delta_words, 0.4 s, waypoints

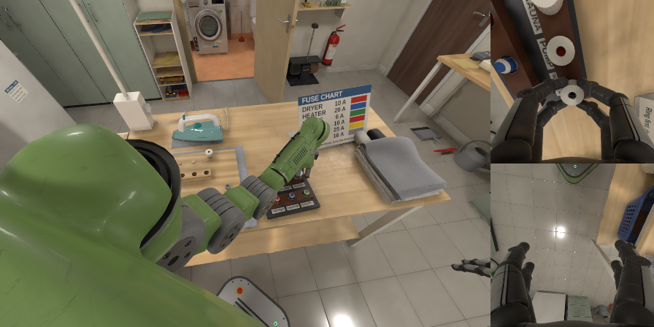R 590 563 22, 0 100 1, -29 -1 96, 126, tips 18 -74 147, 18 74 147, -18 74 147, -18 -74 147. L 232 701 478, 0 100 0, 3 0 100, 12, tips 19 14 145, 18 -14 145, -18 -13 145, -18 13 145. Base. Head 37 53. Camera 767, 0 80 60, 100 0 0

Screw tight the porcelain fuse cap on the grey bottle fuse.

R right 0r500500500 L up 1 cw 54 close 12t499489495i500518492m500516493r500487494 B500500500 E500500
